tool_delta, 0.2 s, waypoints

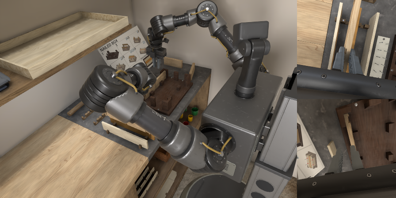R -4 637 1128, -3 100 7, 83 7 -55, 19. L -160 668 722, -34 91 23, 54 -1 84, 12. Base. Camera 1589, -5 62 78, 100 9 0

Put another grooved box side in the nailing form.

R500500500500500500500 L510553491494497510489
